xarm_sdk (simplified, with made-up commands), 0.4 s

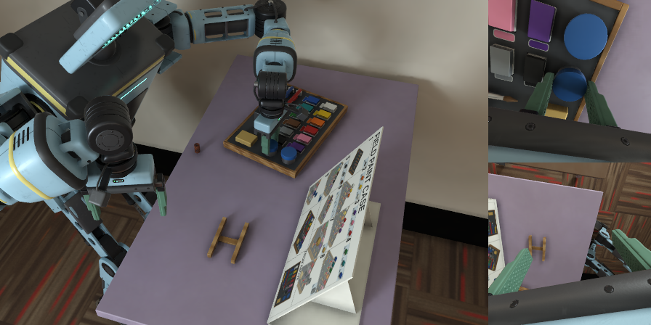R 472 -303 324, -1 0 -100, -80 -60 1, 110. L 460 237 51, 0 1 -100, 5 -100 -1, 43. Base. Camera 978 -692 1060, -38 59 -71, 84 54 -1
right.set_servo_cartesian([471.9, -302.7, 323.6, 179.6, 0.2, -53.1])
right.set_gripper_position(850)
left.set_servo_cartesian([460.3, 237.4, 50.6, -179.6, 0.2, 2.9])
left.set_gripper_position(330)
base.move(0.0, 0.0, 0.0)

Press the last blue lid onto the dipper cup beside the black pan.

right.set_servo_cartesian([473.3, -302.4, 323.5, 179.6, 0.2, -53.1])
left.set_servo_cartesian([460.7, 237.2, 45.5, -179.8, 0.8, 3.3])
left.set_gripper_position(446)
